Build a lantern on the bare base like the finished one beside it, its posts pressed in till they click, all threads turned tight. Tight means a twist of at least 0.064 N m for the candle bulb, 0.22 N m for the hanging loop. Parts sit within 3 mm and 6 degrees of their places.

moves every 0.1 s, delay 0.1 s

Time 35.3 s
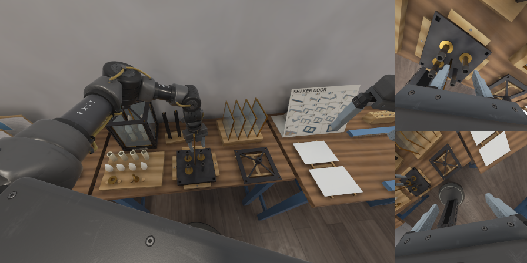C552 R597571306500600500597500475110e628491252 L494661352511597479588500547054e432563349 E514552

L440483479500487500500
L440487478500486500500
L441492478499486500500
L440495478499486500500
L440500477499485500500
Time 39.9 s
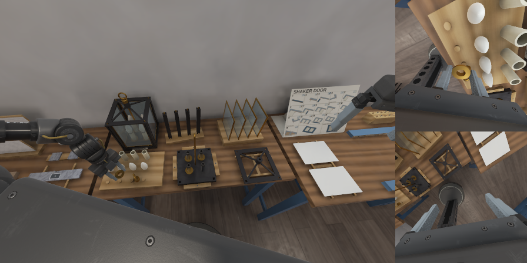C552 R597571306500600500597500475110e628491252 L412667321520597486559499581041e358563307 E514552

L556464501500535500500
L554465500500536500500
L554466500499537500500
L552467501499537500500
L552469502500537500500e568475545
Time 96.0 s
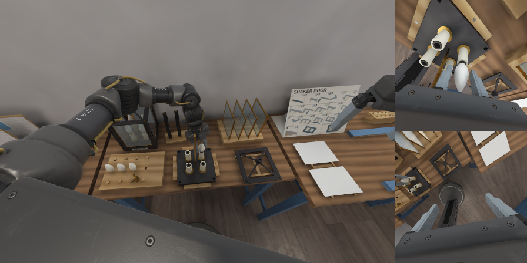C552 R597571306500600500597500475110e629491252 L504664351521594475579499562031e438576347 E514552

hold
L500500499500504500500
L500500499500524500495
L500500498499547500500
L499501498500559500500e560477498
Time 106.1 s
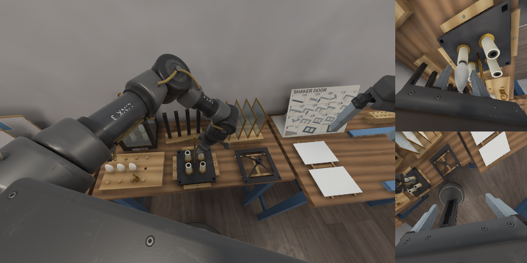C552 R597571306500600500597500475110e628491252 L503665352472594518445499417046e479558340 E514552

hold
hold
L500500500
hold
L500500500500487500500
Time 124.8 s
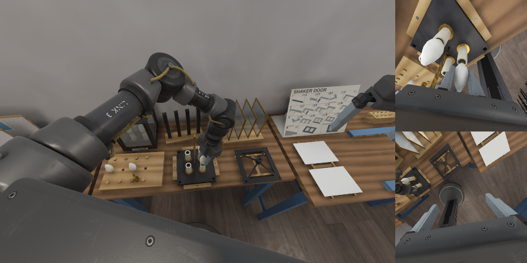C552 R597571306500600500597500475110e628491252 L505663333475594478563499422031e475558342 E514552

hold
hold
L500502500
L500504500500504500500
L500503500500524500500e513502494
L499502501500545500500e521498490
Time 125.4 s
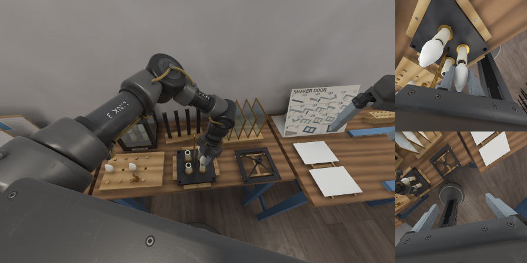C552 R597571306500600500597500475110e628491252 L505663333474594480558499419031e477558341 E514552

L499502501500557500500e520499490
L499502502500559500500
L499502502500559500500e510497495
L500502502500559500500e504499498
L500502502500560500500e497502502
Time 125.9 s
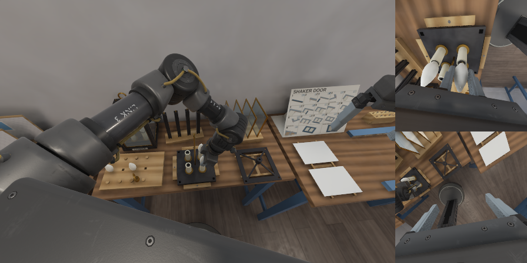C552 R597571306500600500597500475110e628491253 L505663334469594512463499407031e484556337 E514552

L500502502499561500500e487503507
L501502502499559500500e481502510
L501502501500560501500e473505514
L501502501500560501500
L501502501500556501500
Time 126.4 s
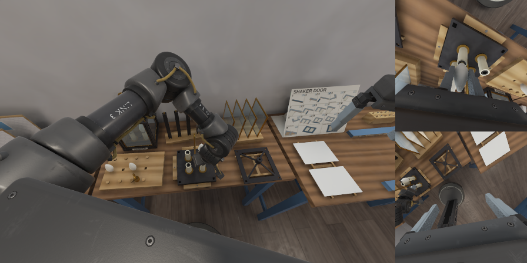C552 R597571306500600500597500475110e628491253 L505664334493594532402499479031e477557341 E514552

L501502501500541501500
L501502501500523501515
hold
L500501501500502501500
L500500500
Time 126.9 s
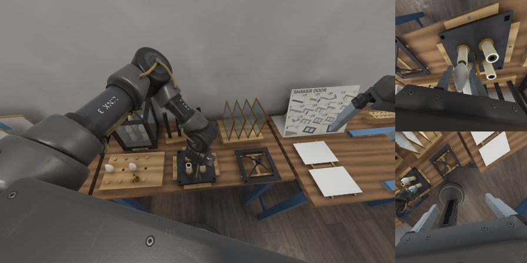C552 R597571306500600500597500475110e628491252 L506664334512594531408499540046e466556345 E514552

L500500499500496500500e498507501
L499500499500476500500e507516498
L498500500499454500500e524512491
L499499500500442500500
L500499500501440501500e533502486
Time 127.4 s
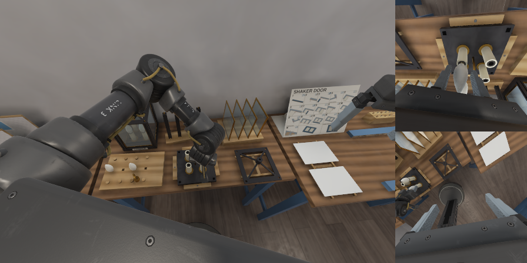C552 R597571306500600500597500475110e629491252 L506664334498595532400499497046e474561342 E514552

L500499499501440500500e529496487
L499499500501439500500e519497491
L498499500500440500500e510502495
L498500499500440500500e502503498
L499500499500440500500e498498500
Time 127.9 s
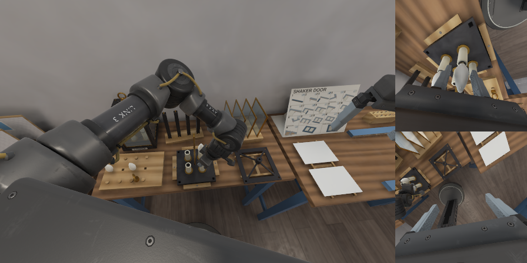C552 R597571306500600500597500475110e628491252 L505664334469594513457499410046e481560338 E514552

L500500498500442500500
L500499499500452500500
L500500499500466500481e487506506
L499500500500482500500
L499500500501494500500
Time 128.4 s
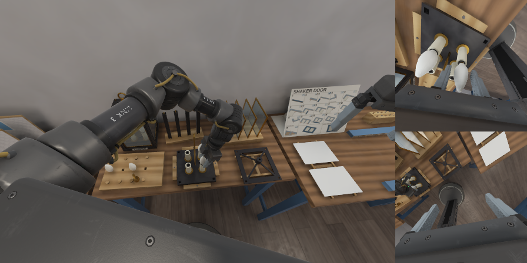C552 R597571306500600500597500475110e628491252 L505663333469594486538499408046e477562340 E514552

hold
hold
hold
L500500501500504500495
L500500501500524500500
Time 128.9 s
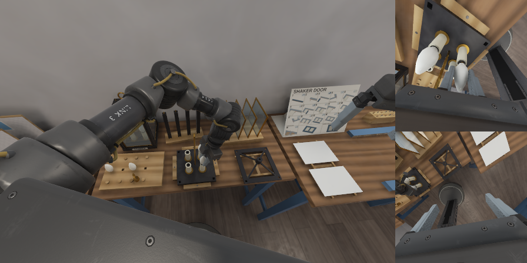C552 R597571306500600500597500475110e628490252 L505663333470594486540499408031e477562340 E514552

L500500501500547500500
L500500502500559500500e522481490
L500500502500560500500e512486494
L500500502500560500500e504491498
L501500502500560500500e495499503
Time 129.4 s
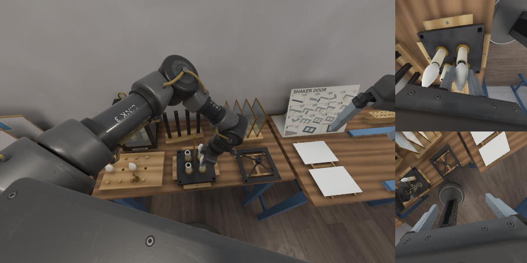C552 R597571306500600500597500475110e628491253 L505664334470594514455499411031e484556338 E514552

L501500501500559500500e487502507
L501500501499559500500e478502511
L501500501499560501500e469503515
L501500500500557501500e463505516
L501500500500547501500
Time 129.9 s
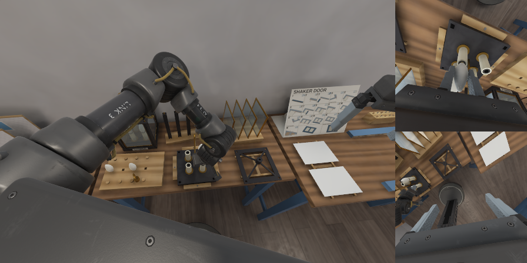C552 R597571306500600500597500475110e628491252 L505664334499594533400500499031e471558343 E514552

L501500500500534501515
L501500500500519501500
hold
L500500500
L500500500500496500500e500505499
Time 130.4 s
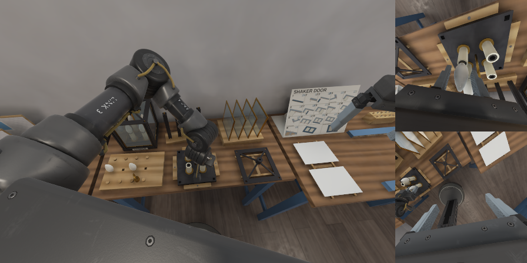C552 R597571306500600500597500475110e629491252 L506664334513594531408499540046e464557346 E514552

L499500501500477500500e513509495
L498501500500455500500
L499500500500443500500
L500500499500440501500e533503486
L500499499500440501500e530494487
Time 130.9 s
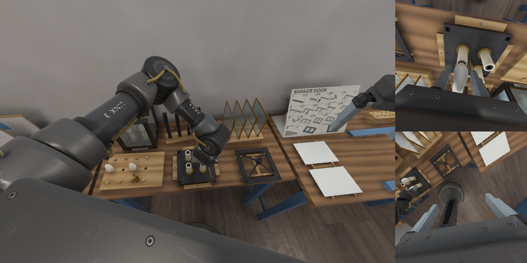C552 R597571306500600500597500475110e628491252 L506664334492595532403499478046e476561341 E514552

L498499499501440500500
L498500499501440500500e511500494
L498501499500439500500e507499496
L499500500500440500500e499500500
L500500499500441500500e490503504
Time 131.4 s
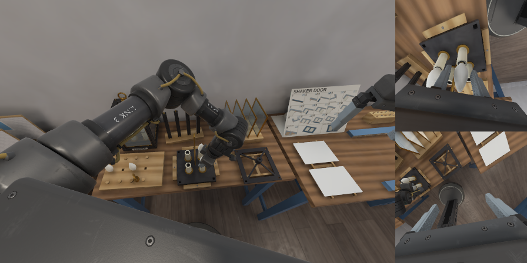C552 R597571306500600500597500475110e628491252 L505664334467594507475499403046e482561338 E514552

L500500499500451500500e488503506
L500500499500465500481
L499500499500481500500
hold
hold
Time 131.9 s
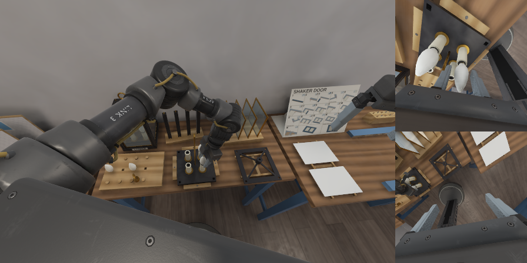C552 R597571306500600500597500475110e628491252 L505664333470594486539499408039e477562340 E514552

L500499501
hold
L500499501501500500495
hold
hold
hold
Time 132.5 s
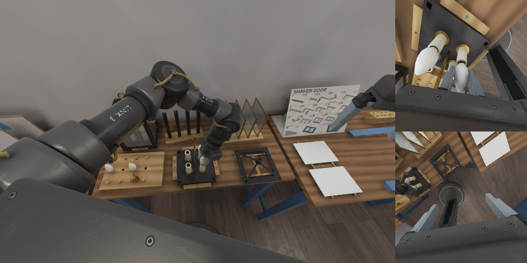C552 R597571306500600500597500475110e628491252 L505664333470594485540499408031e477562340 E514552

L500499501500524500500
L500500502500549500500
L500500502501560500500
L500500502500560500500e512487494
L501500502500560500500e502495499
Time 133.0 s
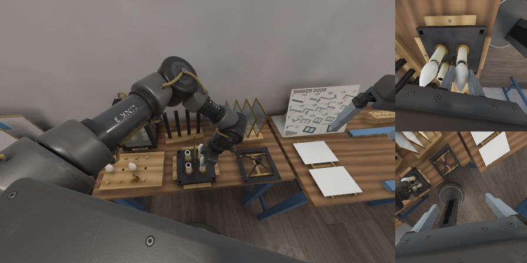C552 R597571306500600500597500475110e628491253 L505664334468594511464499407031e484557338 E514552

L501500502500559500500e495498503
L501500501500560500500e486500508
L501500501499559500500e478502511
L501500500499560501500e468504516
L501500500500558501500
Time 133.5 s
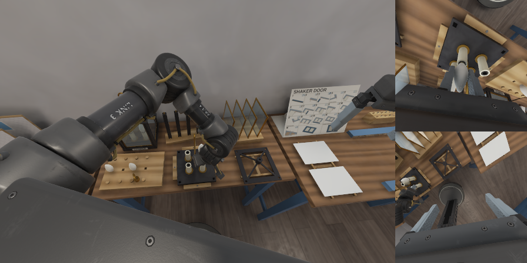C552 R597571306500600500597500475110e628491252 L505664334496594533401499489031e475558342 E514552

L501500500500547501500
L501499500500533501515
L501499500500518501500
hold
hold
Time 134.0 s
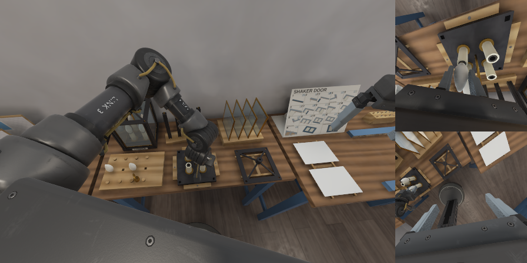C552 R597571306500600500597500475110e628491252 L506664334512594531408499540046e465556345 E514552

L500501499500496500500e498507501
L499501500500476500500e509516496
L497501500500454500500
L499500500500442500500e535508486
L500499500500439501500e534499486
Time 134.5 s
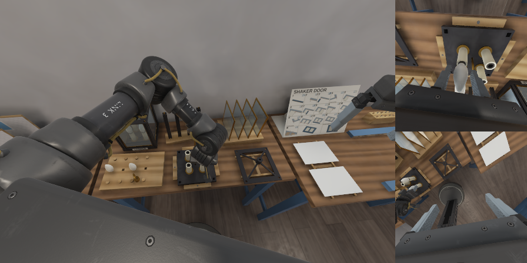C552 R597571306500600500597500475110e629491252 L506664334499595533400500497046e470561344 E514552

L500499499500439501500e530493487
L499499499501439500500
L498500499501439500500e511501494
L497500499500440500500e503502498
L498500500500441500500e497501501
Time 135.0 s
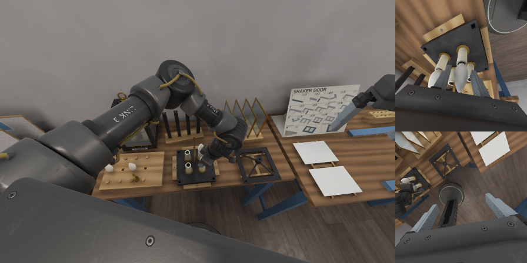C552 R597571306500600500597500475110e628491252 L505664334468594510467499406046e482561338 E514552

L500500499500442500500
L501500499500452500500e487504505
L500501499500465500481e490498504
L499499500500482500500
hold
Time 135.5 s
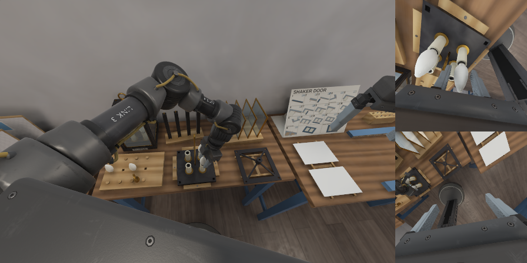C552 R597571306500600500597500475110e628491252 L505665333470594486540499408039e478562340 E514552

hold
hold
hold
L500500501501504500495
L499500501501524500500
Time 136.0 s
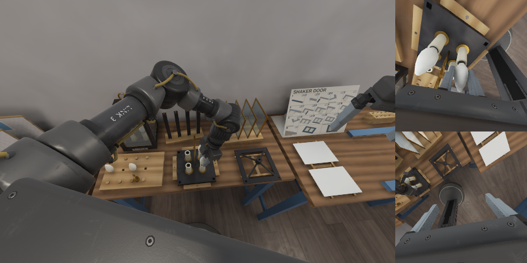C552 R597571306500600500597500475110e628491252 L505664333470594486538499408031e478562340 E514552

L500500501500547500500
L500500502500559500500
L500500502500560500500e511491495
L500500502500559500500e501499500
L501500502500560500500e493499504
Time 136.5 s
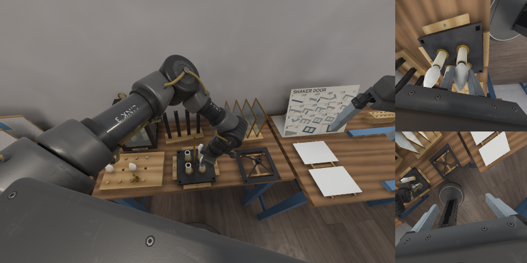C552 R597571306500600500597500475110e628491253 L505664334472594517445499416031e484557338 E514552

L501500502500560500500e485502508
L501501501500560500500e479502511
L501501501500560501500e470504515
L501501501500557501500
L501500500500546501500
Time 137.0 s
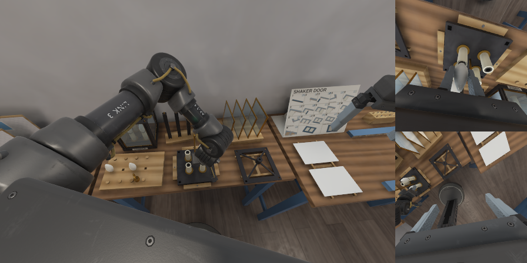C552 R597571306500600500597500475110e628491252 L506664334503594533400499509031e472557343 E514552

L501500500500534501515
L501500500500519501500
hold
hold
L500500500500495500500e501503500
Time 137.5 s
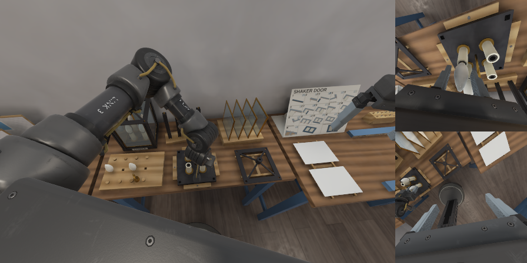C552 R597571306500600500597500475110e628491252 L506664334512594531408499540046e465556345 E514552

L499501500499475500500e509514496
L498501500499454500500
L498500500500442500500e534509486
L500499500501439501500
L500499499500439501500e526500488
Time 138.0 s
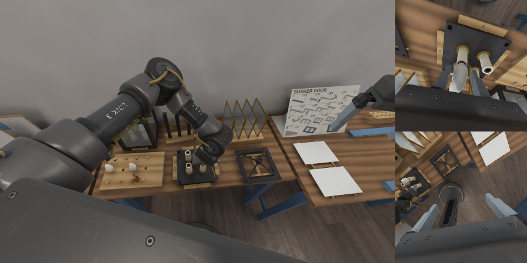C552 R597571306500600500597500475110e629491252 L506664334491595531403499475046e473561342 E514552

L499500499500440500500e519497491
L498500500501440500500e512498494
L498500499500440500500e504501498
L499499499500440500500e499497500
L500500499500442500500
